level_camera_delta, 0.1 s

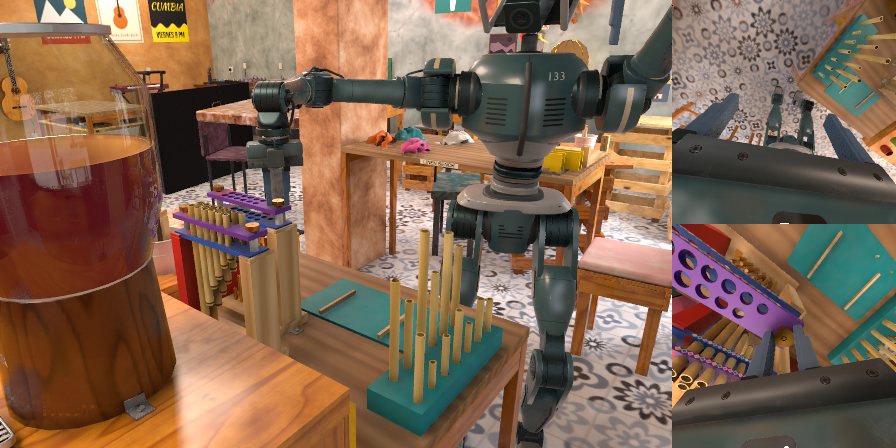R -130 307 1014, 0 100 0, 99 0 15, 25. L 494 3 823, 0 100 0, -96 0 29, 110. Base. Camera 615, -1 34 94, 100 2 0

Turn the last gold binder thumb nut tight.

R500501500500499500515 L500500500 B500500500
